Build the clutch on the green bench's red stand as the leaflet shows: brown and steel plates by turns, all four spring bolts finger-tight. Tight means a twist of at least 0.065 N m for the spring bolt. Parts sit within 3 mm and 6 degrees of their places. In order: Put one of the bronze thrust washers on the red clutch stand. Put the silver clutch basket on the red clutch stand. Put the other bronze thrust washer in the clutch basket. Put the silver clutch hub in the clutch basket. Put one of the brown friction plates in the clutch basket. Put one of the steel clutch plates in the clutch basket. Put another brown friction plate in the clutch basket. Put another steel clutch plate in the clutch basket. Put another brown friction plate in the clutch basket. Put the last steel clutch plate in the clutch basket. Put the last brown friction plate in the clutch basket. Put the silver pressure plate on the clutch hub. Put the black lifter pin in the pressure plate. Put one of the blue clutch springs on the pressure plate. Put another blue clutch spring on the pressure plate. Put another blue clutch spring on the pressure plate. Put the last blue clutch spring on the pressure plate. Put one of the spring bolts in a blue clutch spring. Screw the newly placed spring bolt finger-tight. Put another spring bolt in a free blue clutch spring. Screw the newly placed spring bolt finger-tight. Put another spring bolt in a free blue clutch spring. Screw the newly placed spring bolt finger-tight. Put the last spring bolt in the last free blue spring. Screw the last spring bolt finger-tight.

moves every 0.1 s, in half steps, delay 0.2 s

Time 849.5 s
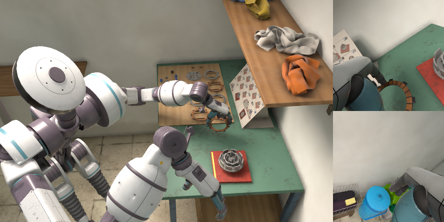C544 R520721378501600500575499434119t521486652i530630654m506630655e425723328 L560803537501600499400501496069t521503653i521383654m509445579e443794592

L526488387497530501500
L525492389498528499500
L524496395498524499500
L522502403498520499500
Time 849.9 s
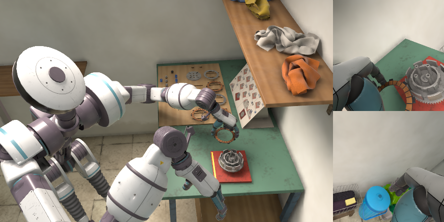C544 R520721378501600500575499434119t521486652i530630654m506630655e425723328 L565801514500600499402500519069t521503653i521383654m509445579e459789591

L519512420498512499500
L516522436498506499500
L511530458
L506534476
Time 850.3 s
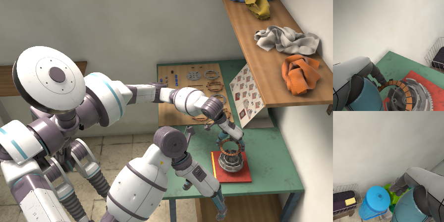C544 R520721378501600500575499434119t521486652i530630654m506630655e425723328 L569801494500600500405500532069t521503653i521383654m509445579e473785586

L502530492
L501520498
L500508500498500499500
L500504500
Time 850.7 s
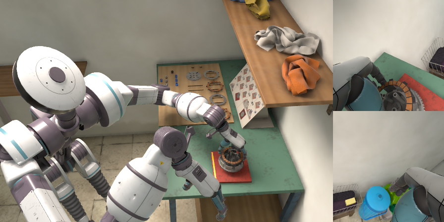C544 R520721378501600500575499434119t521486652i530630654m506630655e425723328 L570808488500600499406501533069t521503653i521383654m509445579e475786584

hold
hold
hold
L499498502
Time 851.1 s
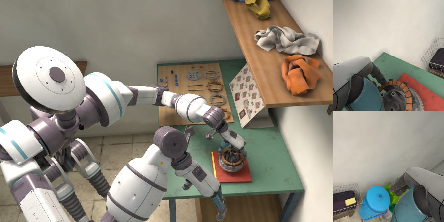C544 R520721378501600500575499434119t521486652i530630654m506630655e425723328 L570809488501600498406501533069t521503653i521383654m509445579e474787584

L498498504498502499500
hold
L497500501500500500500
hold
hold
